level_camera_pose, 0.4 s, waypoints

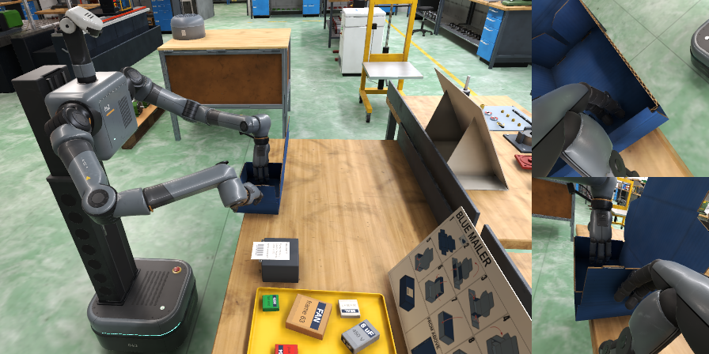R -109 735 1004, -24 90 37, 63 -15 76, 53, tips 17 12 124, 27 81 125, 6 82 124, -16 82 121. L -51 807 1332, 9 93 36, 7 -37 93, 80, tips 17 2 124, 28 -93 125, 6 -95 124, -17 -95 121. Base. Camera 843, -2 53 85, 100 4 0
R473684501476590537563485576053t500500500i500500500m500500500r500500500 L487702583509593536507463593080t500500500i500500500m500500500r500500500 B500500500

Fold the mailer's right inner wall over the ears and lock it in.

R474685503476590537563485576054 L487705583509592538507461592088i502484497r500500501
